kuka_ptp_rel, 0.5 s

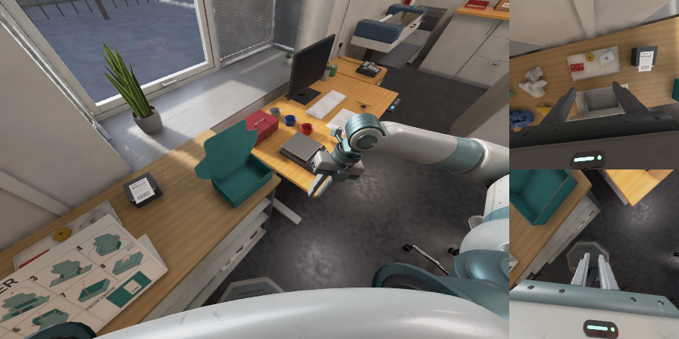R joints 57 64 -64 137 82 -88 81, 404 -263 226, -3 18 -98, -22 -96 -17, 22. L joints 81 88 -60 91 90 -111 38, 438 683 420, 0 0 -100, 57 -82 0, 90. Torso joints 838. Base. Head -9 52. Camera 129 -10 756, 61 -9 -79, -15 -99 0

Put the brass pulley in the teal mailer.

L: PTP_REL {A1 -7.85, A2 1.15, A3 -4.88, A4 -1.01, A5 -0.15, A6 12.76, A7 0.09}
L: GRIP(86.8)
